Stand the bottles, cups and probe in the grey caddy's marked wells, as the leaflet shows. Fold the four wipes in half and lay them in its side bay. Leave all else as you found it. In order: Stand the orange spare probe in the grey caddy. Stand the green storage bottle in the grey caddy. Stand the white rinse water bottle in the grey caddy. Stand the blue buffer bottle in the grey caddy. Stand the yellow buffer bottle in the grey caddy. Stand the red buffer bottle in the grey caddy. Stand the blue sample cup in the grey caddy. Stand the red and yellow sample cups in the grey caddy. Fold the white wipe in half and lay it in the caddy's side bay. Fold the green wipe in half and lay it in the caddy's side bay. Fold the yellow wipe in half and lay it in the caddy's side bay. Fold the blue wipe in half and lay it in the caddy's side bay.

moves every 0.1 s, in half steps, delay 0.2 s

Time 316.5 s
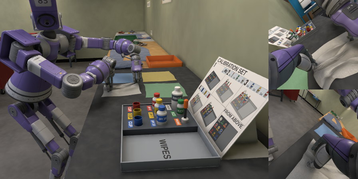C521 R454616564500600500484500599043t515517624i521575625m504576625r487575622e425579478 L500607570500600499484501599000t516457624i522449626m503455624r488453622e447554646

Rt500505500i500494500m500495500r500495500
Ri500494500m500495500r500495500
Rt500505500i500498499m500495500r500495500
Rt500505500i500498499m500495500r500495500
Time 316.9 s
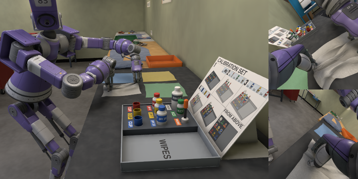C521 R454616564500600501484499599033t515523625i521573626m504569625r487569622e425580478 L500607570500600499484501599000t516457624i522449626m503455624r488453622e447554646

R500504497t500505500m500495500r500495500
Rt500505500m500495500r500495500
Rt500506500m500495500r500495500
Rt500506499m500495500r500495500
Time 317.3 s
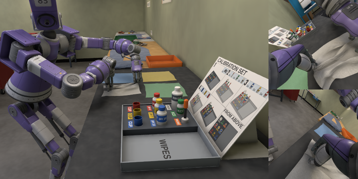C521 R454616563500600500484500599024t515527625i521571625m504562625r487562622e425579478 L500607570500600499484501599000t516457624i522449626m503455624r488453622e447554646

Rt500503499m500495500r500494500
Rm500495500r500494500
Rm500494500r500494500
Rm500494500r500494500
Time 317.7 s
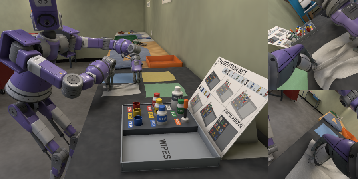C521 R454616563500600500484500599020t515528625i521571625m504556626r487556622e425579478 L500607570500600499484501599000t516457624i522449626m503455624r488453622e447554646

Rm500494499r500495500
Rt500503499i500499500m500499499r500505500
Rt502519494i500490498m500495497
Rt504534486i499481495m501492495
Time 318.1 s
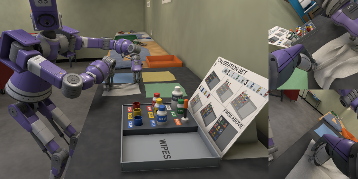C521 R454616564500600500484500599016t515530624i521571625m504550626r487549622e425579478 L500607570500600499484501599000t516457624i522449626m503455624r488453622e447554646

Rt505538480i499476492m501489494
Rt503530483m501488494r500499500
Rt502527484i500485494m501487493r500498500
Rt502527484i500484494m502487493r500497500
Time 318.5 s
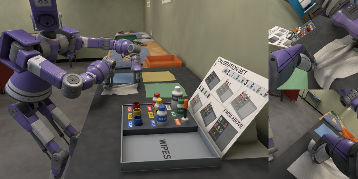C521 R454616564500600500484500599000t518545620i520560623m505549625r487555622e425580478 L500607570500600499484501599000t516457624i522449626m503455624r488453622e447554646

Rt502527484i500483494m502487494r500497500
Rt502527484i499482493r500497500
Rt502528483
Rm501487493r500498499
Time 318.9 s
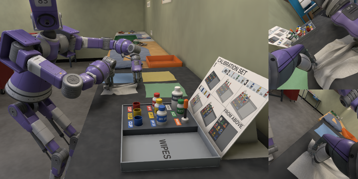C521 R455616564500600500484500599000t519547620i521560624m504547624r487552622e425580478 L500607570500600499484501599000t516457624i522449626m503455624r488453622e447554646

Ri499481492
hold
Rm501488492
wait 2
R500496500 L500496500
R500488500 L500492500
